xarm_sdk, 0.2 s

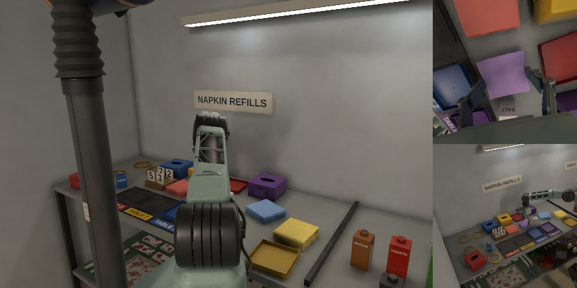R 573 433 37, 0 0 -100, 100 -2 0, 102. Base. Camera -328 -294 562, 77 58 -27, 59 -80 -3
arm.set_servo_cartesian([573.3, 432.7, 36.6, 179.8, 0.0, 88.8])
arm.set_gripper_position(626)
base.move(0.0, 0.0, 0.0)

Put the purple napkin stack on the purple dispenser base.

arm.set_servo_cartesian([573.0, 433.3, 76.4, 179.7, -0.1, 88.8])
arm.set_gripper_position(623)
